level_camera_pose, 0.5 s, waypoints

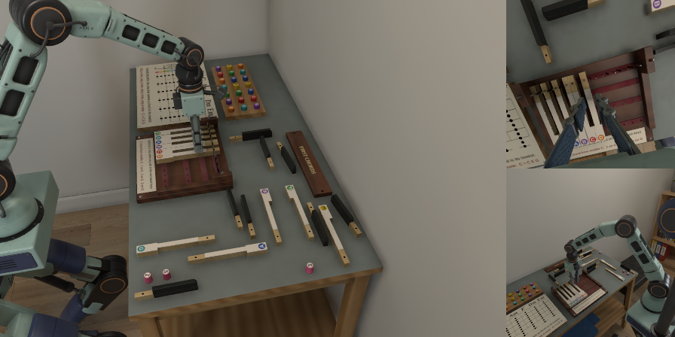R -172 765 996, 0 100 0, 20 0 -98, 24. Base. Camera 839, -1 66 75, 100 1 0
R457691499500600500520500402024 B500500500

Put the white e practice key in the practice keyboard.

R478685480507600499485500401024
